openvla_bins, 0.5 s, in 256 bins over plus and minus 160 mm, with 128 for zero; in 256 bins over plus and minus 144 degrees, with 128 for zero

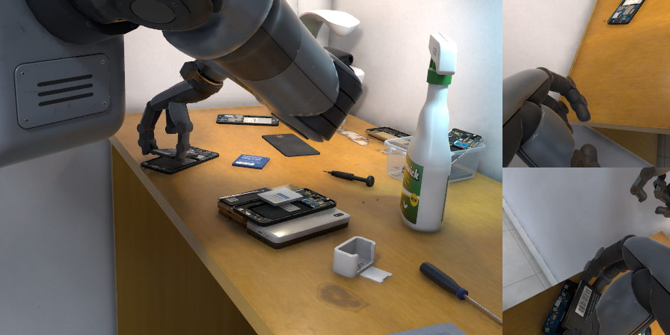R -153 -31 1139, -11 97 21, -81 -21 56, 55, tips 17 11 124, 27 83 125, 6 83 125, -14 43 56. L -317 -134 1287, -4 94 33, -46 27 -85, 14, tips 17 -25 108, 26 -68 109, 6 -44 75, -13 -41 67. Base. Camera 377, 4 -95 -32

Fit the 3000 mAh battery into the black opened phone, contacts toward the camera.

129 132 131 128 128 128 107 128 128 128 128 128 128 128 128 128 128 128 128 128 128 128 128 128 128 37 128 128 128 128 128 128 128 128 128 128 128 128 128 128 128
